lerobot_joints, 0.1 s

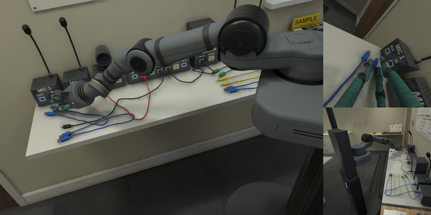R joints -19 17 101 32 -4 -19 102, 942 91 785, 89 7 -45, 45 4 89, 28. Torso joints 762. Base. Camera 134 632 1389, 38 -68 -63, -91 -40 -11
{"j1.pos": -19.3, "j2.pos": 17.2, "j3.pos": 101.0, "j4.pos": 31.7, "j5.pos": -4.0, "j6.pos": -18.5, "j7.pos": 101.6, "grip.pos": 22, "t1.pos": 762.2, "forward.pos": 0.0, "left.pos": 0.0, "turn_left.pos": 0.0}

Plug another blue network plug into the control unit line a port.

{"j1.pos": -17.4, "j2.pos": 15.0, "j3.pos": 102.2, "j4.pos": 29.9, "j5.pos": -4.8, "j6.pos": -18.0, "j7.pos": 102.4, "grip.pos": 21, "t1.pos": 762.2, "forward.pos": 0.1, "left.pos": 0.1, "turn_left.pos": 0.0}
